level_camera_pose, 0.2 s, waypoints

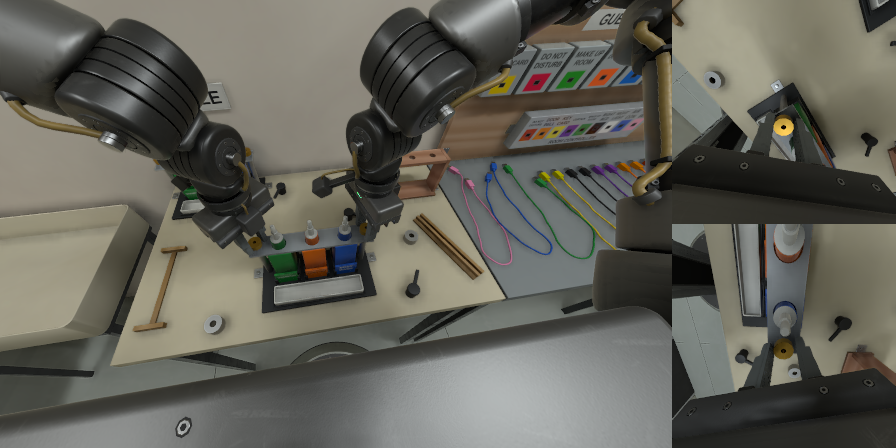R 61 375 261, 0 100 0, -42 0 91, 31. L -159 375 226, 0 100 0, 59 0 81, 26. Base. Camera 1314, 0 81 58, 100 0 0
R515594315500600500458500591031 L460594307500600500559500581026 B500500500

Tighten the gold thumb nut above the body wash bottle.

R515594315500600500488500599021 L460594307500600500580500560020 B499500500
